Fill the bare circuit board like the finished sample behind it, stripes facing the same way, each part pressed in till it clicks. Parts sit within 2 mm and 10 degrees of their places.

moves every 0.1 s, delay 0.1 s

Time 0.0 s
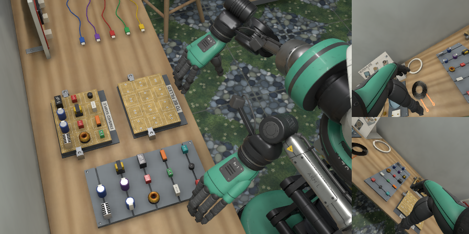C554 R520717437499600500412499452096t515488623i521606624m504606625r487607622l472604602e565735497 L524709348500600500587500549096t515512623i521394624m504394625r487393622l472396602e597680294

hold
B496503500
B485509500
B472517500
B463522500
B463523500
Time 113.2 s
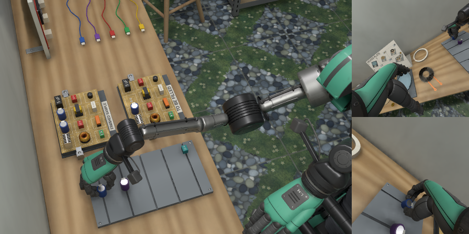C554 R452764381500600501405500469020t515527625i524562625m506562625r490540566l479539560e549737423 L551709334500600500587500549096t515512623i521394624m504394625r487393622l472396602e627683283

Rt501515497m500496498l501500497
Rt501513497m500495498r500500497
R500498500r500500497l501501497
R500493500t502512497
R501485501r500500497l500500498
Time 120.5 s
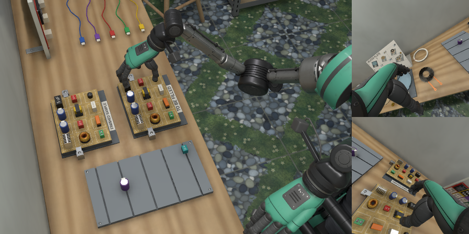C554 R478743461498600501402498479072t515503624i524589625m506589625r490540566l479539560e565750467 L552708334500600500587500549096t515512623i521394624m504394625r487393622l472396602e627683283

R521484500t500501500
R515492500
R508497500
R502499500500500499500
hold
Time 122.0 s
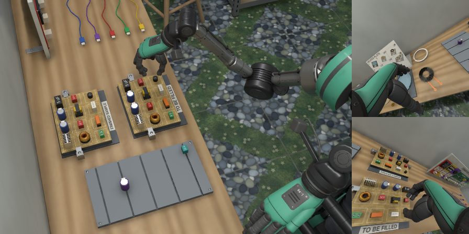C554 R484748473500600500401500514029t515524625i524568626m506568626r490540566l479539560e571755468 L551709334500600500587500549096t515512623i521394624m504394625r487393622l472396602e627683283

R497518521500517500500t500499500i500499500m500499500r500500501l500500499
R497518521500516500500t500505499i500498499m500498499r499500500
R498518520500515500500t500500501i500501500m500501500r500500501l500500501
R498517515500514500500t500502500i500499500m500499500
R499515510500513500500t500506499i499497500m500497499r500500498l500500499
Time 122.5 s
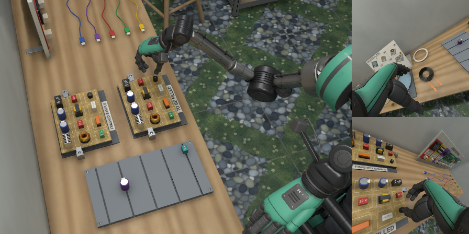C554 R483757484500600500409500542025t515526624i524566625m506566625r490540566l479539560e574758468 L551709334500600500587500549096t515512623i521394624m504394625r487393622l472396602e627683283

R499510505501510500500t500501500i500501500m500501500r499500500l501500500
R500506501501506500500r500500501
R500503500t500497501r500500501l500500501
R500501500500501500500
Rt500499500
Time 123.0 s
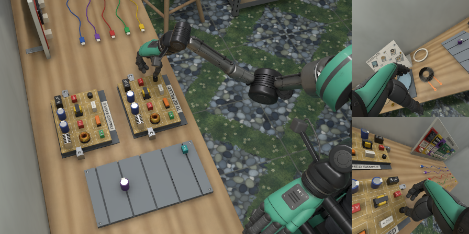C554 R483762485500600500415500553024t515527624i524567625m506567625r490540566l479539560e575760466 L551709334500600500587500549096t515512623i521394624m504394625r487393622l472396602e627683283

hold
hold
R500502500
R501505500
R501509500
R501512499
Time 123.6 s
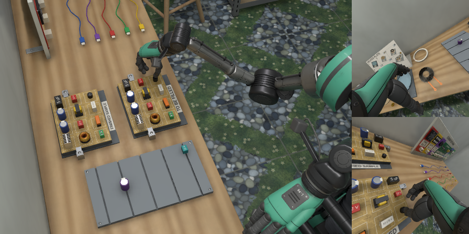C554 R483763485500600500415500553025t515527624i524567625m506567625r490540566l479539560e575760466 L551709334500600500587500549096t515512623i521394624m504394625r487393622l472396602e627683283

R502518499
R502526499
R501528499
hold
Rt499495503
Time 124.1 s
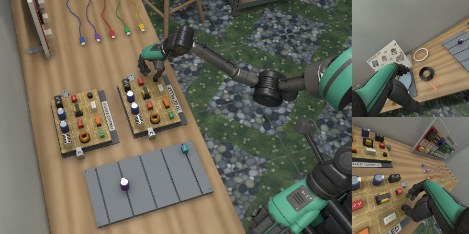C554 R484764485498600500415499553021t515531622i524567625m506567625r490540566l479539560e577762465 L553708333500600501587500549096t515512623i521394624m504394625r487393622l472396602e627683283

Rt499493503
R498523501t499493503
R500509500501500500500t500492503
R501492500t500491504
R499479500t499489504
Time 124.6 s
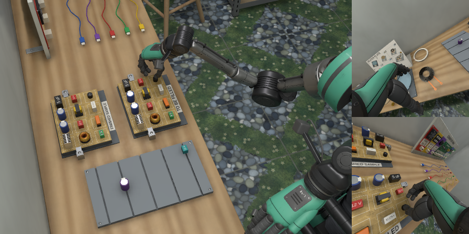C554 R484764485499600500415499553020t515532623i524567625m506567625r490540566l479539560e577762465 L552709333500600500587500549096t515512623i521394624m504394625r487393622l472396602e627683283

R498470501
R498477501500500500500t500502499
R497488501t500505498
hold
Rt500502499
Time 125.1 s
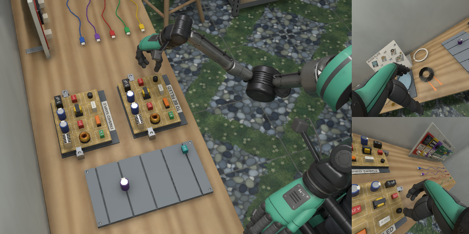C554 R483755485499600500415500553026t515526625i524567625m506567625r490540566l479539560e572757467 L552708334500600500587500549096t515512623i521394624m504394625r487393622l472396602e627683283

hold
hold
R502493500t500497500i500503500m500503500
R503485499t500491500i500509500m500509500
R505474498t500486500i500514500m500514500
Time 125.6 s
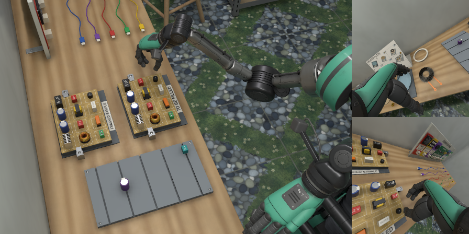C554 R483753485499600500415500553029t515525624i524569625m506569625r490540566l479539560e572757467 L551709334500600500587500549096t515512623i521394624m504394625r487393622l472396602e627683283

R507467498t500483500i500516500m500516500
R508465498t500486500i500514500m500514500
R507468498
R505477498
R504486499
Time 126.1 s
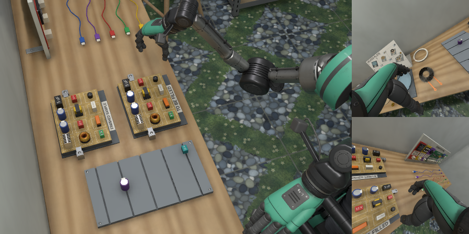C554 R487737484499600500415499553069t515505625i524589625m506589625r490540566l479539560e567751469 L551709334500600500587500549096t515512623i521394624m504394625r487393622l472396602e627683283

R502493500
hold
hold
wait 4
R500501500
hold
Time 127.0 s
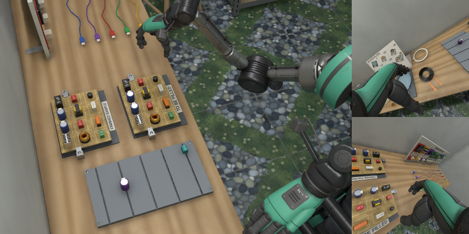C554 R487735484499600500415500553070t515505624i524589625m506590625r490540566l479539560e566749470 L551709334500600500587500549096t515512623i521394624m504394625r487393622l472396602e627683283

hold
hold
hold
hold
hold
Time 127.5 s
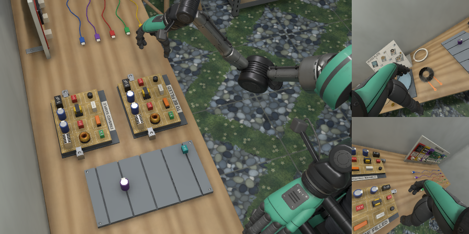C554 R487735484499600500415500553070t515505624i524589625m506590625r490540566l479539560e566749469 L551709334500600500587500549096t515512623i521394624m504394625r487393622l472396602e627683283

hold
hold
hold
hold
hold
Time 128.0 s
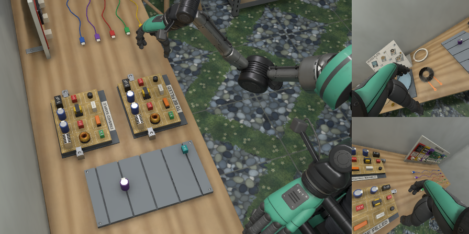C554 R487735484499600500415500553070t515505624i524589625m506590625r490540566l479539560e566749469 L551709334500600500587500549096t515512623i521394624m504394625r487393622l472396602e627683283

done
